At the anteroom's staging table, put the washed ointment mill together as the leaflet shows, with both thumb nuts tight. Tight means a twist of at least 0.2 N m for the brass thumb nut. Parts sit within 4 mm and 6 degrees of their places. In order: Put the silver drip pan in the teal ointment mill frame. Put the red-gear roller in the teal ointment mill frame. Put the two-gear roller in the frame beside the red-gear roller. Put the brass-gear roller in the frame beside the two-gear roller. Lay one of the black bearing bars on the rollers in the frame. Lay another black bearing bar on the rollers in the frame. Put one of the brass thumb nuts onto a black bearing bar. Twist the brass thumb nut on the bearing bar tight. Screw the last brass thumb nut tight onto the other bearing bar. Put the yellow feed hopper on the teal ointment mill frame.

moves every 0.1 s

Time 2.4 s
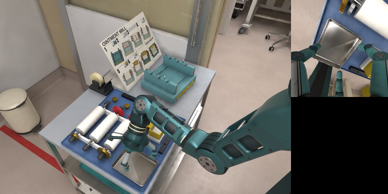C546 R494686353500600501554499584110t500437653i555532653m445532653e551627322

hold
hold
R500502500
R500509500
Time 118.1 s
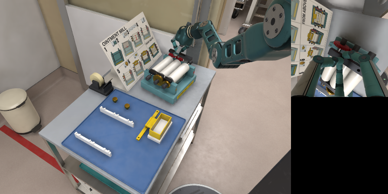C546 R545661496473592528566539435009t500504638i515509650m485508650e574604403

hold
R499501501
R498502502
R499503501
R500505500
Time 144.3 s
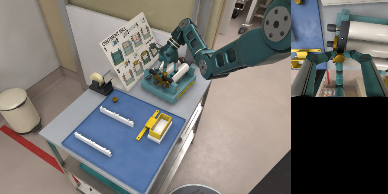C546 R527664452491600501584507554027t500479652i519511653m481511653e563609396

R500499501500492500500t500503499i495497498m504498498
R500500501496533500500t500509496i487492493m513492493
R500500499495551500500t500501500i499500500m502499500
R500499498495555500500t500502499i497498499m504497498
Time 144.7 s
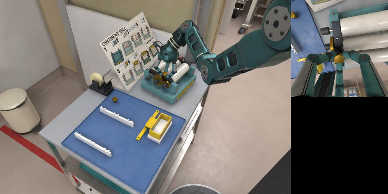C546 R527664453491600500599509511024t500480652i517510652m482511653e564612392

R500500498495556500500t500507497i490494495m511494495
R499501499496555500500
R499500499496555500500t500502499i496498498m502499499
R499500499497548501500t500499501i501500500m498501501
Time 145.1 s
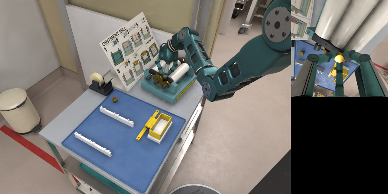C546 R527664452491600500575507435023t500481652i517510652m483510652e565620380

R499500499500509501500t500498501i501501500m497502501
R500500499503468500500t500497500i502501500m497502501
R500501500505449499500t500497500i501501500m496502501
R500500502506445500500t500496500i502501500m496502500
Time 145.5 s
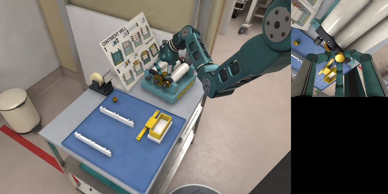C546 R527665452491600500596509475030t500477652i520512653m479512653e565618382

R500500502505445500500t500497500i502501500
R500499501505446500500t500503500i497498500m504498500
R500499501505446500500t500505499i495497498m506496498
R500499501504453500500t500514494i482490491m518489491
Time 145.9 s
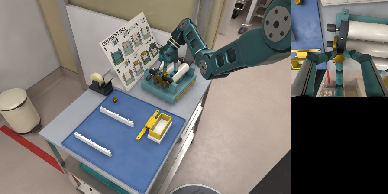C546 R527664452491600501584507554025t500479652i518510652m482511652e563609396

R499499500500491500500t500502500i498499500m503499500
R499500500497533500500t500507497i489493495m512493495
R500499500496551500500t500516493i479488487m522487487
R500500499495555500500t500522488i473485481m529483480
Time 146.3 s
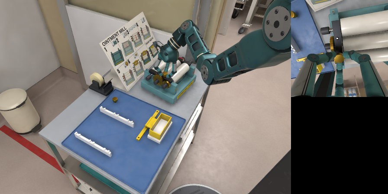C546 R527664453492600501599508512021t500481651i516509651m484510652e564612392

R499500499495556501500t500519490i476486484m525485483
R499500499495556501500t500513493i483490490m518490489
R499499499495556501500t500504498i494497497m506496497
R499499499496552501500t500499500i501500500m499500500
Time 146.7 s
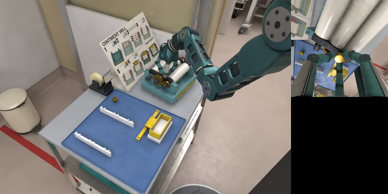C546 R528664453491600499576506435022t500481651i516509651m483510652e565619380

R498499499499533501500t500499500i501501500
Rt500498500i502501500m499501500
R499500500500503500500t500498500i501501500m498501500
Rt500497500i501501500m497502500
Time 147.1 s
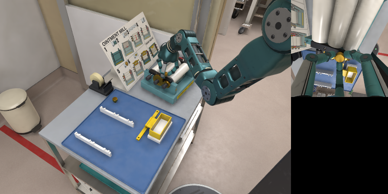C546 R527664452491600500561506421027t500478651i519511652m481511652e564621377

Rt500498500
R500500500501496500500
R500500499502477500500
R501501499504456499500
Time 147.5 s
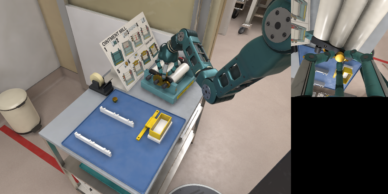C546 R527664452491600500578507438030t500477652i520511652m479512652e564620378

R501500501505447500500
R500499502505445500500
R500499502505446500500
R500500501505445500500t500501501i499500501m502499500
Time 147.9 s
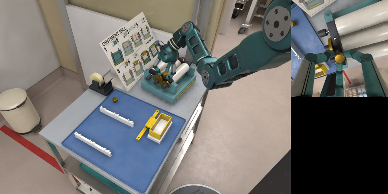C546 R527664452491600501598508517030t500477652i520511652m479512652e565614389

R499500500504445500500t500503501i497498501m504498500
R499499500504453500500
R500499501500492500500t500503499i496497498m504498498
R500500501496533500500t500510495i486492492m514492493
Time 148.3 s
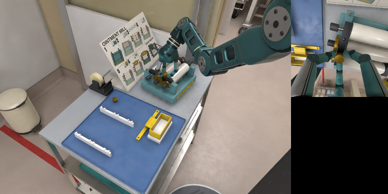C546 R527665453491600500586507550024t500480652i517510652m482511652e562607398

R500500500495551500500t500517491i478487486m522487486
R500499499496555501500t500515493i481489489m521488488
R500499498496556501500t500517491i478487486m524486485
R499499498495556500500t500514493i483490490m519489489
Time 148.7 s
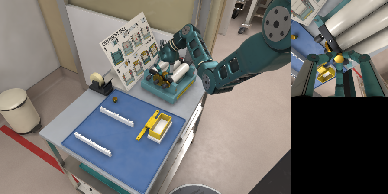C546 R528665453491600500595508469021t500481651i515509651m483510651e565617385

R499499498495555500500t500505498i494496497m507496497
R499498499497547501500t500499500i501500500m499500500
R499499499500508501500t500498500m499501500
R499499499503468500500t500498500i501501500m498501500
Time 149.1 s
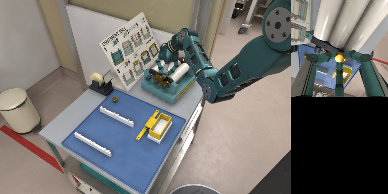C546 R527664452491600500579507439025t500479651i518510651m482510652e564620378

R499500500505450499500t500498500i501500500m498501500
R499500501506445500500
R500500501505445500500i500500499
R500500501505445500500t500501501i501501501m501499501
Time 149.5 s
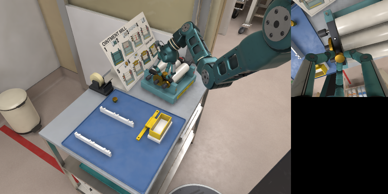C546 R527665452491600501598508517028t500478651i519511651m480511652e565614389

R500499501505446500500t500501500i498499499m503498499
R500499500504453500500t500511495i485492493m515491492
R499499500500491500500t500522488i471484482m528484481
R499500501496533500500t500527484i465480474m534480473
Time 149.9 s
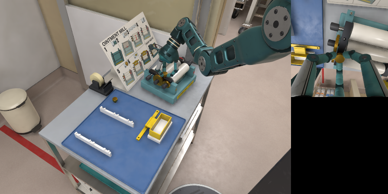C546 R527665452491600500586508550020t500482650i516509650m484510651e562607398

R500499500495552500500i466481474m534480473
R500499500496555500500
R500499500496555500500i468481475m533481474
R500499499495556501500t500518490i475485483m526485483
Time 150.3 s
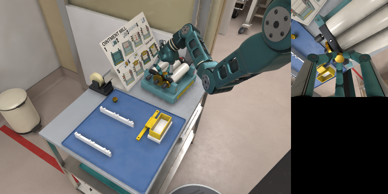C546 R527665453492600500595508470020t500483650i516509650m484509651e565617385

R500499499495556501500t500506497i491495496m509495495
R500499499496547501500t500499500i500500501m500500499
R499500499500508500500t500499500i501500500m499500499
R499500499504467499500t500499500i501501500m499501500
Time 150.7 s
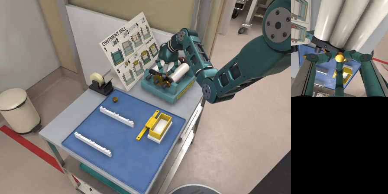C546 R527664452491600500579507439024t500480651i518511651m483510651e564620378

R500501500505449499500t500499500m499501500
R500501501505446500500
R500500501504445500500
R500499501504445500500t500499502i502501501m500500502
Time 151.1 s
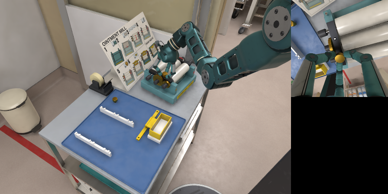C546 R527665452492600501598508517026t500480651i519511651m482511651e564614389

R500499501505445500500t500501500i496498499m504498499
R500499500504453500500t500513494i481489490m519489490
R500500500500492500500t500526485i468481477m532482476
R499500501497533500500t500526484i466480473m534480473
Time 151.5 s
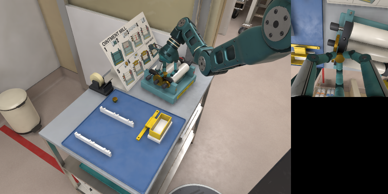C546 R527665452491600500586508550020t500482650i516509650m484509651e562607398

R500499500496552500500t500525485i468481475m533481474
R500499500495555501500
R500499500495555501500m532482475
R500499500495555500500t500519490i475486484m525485483
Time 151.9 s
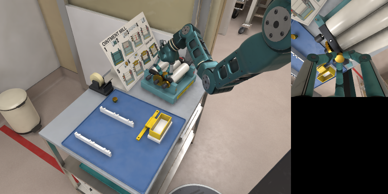C546 R527665452491600500595508470020t500483650i516509650m484509651e565617385

R500499499495555500500t500507497i491495496m509495495
R500499499496552501500t500499500i500500501m500500499
R499499499498532501500t500499500i501501501m499500500
R499500500500511500500t500498500i501501500m499501500
